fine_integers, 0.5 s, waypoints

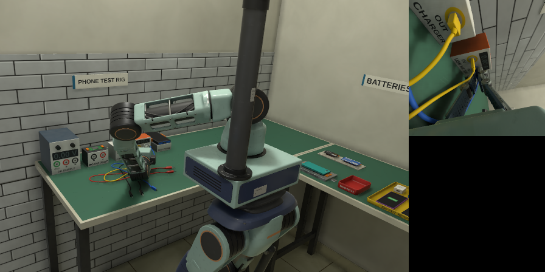R 643 -36 47, 81 -59 -5, 6 0 100, 7. Base. Camera -620 714 657, 71 -61 -34, -63 -77 8
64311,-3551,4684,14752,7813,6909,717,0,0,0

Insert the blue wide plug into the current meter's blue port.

65527,-3325,4984,14683,7851,7073,0,59,-7,-5
